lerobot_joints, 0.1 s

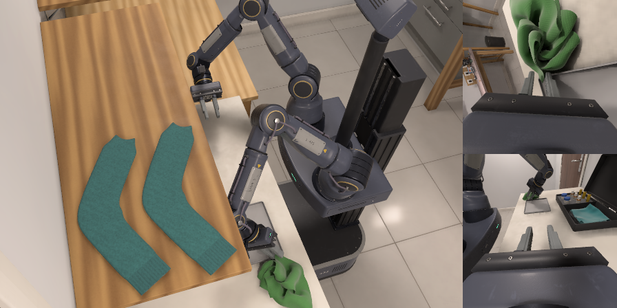R joints 30 31 2 104 48 81 -140, 420 -188 138, 4 97 -24, 100 -4 0, 30. L joints -37 70 -75 98 12 71 31, 362 341 35, -56 38 -73, 64 -36 -68, 23. Torso joints 462. Base. Camera 724 866 1466, -20 -54 -82, -95 30 3
{"right_j1.pos": 30.3, "right_j2.pos": 31.2, "right_j3.pos": 2.4, "right_j4.pos": 103.5, "right_j5.pos": 48.1, "right_j6.pos": 81.3, "right_j7.pos": -140.1, "right_grip.pos": 27, "left_j1.pos": -37.5, "left_j2.pos": 69.9, "left_j3.pos": -74.6, "left_j4.pos": 97.5, "left_j5.pos": 11.9, "left_j6.pos": 71.0, "left_j7.pos": 31.4, "left_grip.pos": 21, "t1.pos": 462.3, "forward.pos": 0.0, "left.pos": 0.0, "turn_left.pos": 0.0}

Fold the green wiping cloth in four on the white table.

{"right_j1.pos": 30.3, "right_j2.pos": 31.2, "right_j3.pos": 2.4, "right_j4.pos": 103.5, "right_j5.pos": 48.1, "right_j6.pos": 81.2, "right_j7.pos": -140.1, "right_grip.pos": 27, "left_j1.pos": -37.4, "left_j2.pos": 69.6, "left_j3.pos": -74.7, "left_j4.pos": 98.6, "left_j5.pos": 11.7, "left_j6.pos": 70.0, "left_j7.pos": 31.1, "left_grip.pos": 21, "t1.pos": 462.2, "forward.pos": 0.0, "left.pos": 0.0, "turn_left.pos": 0.0}
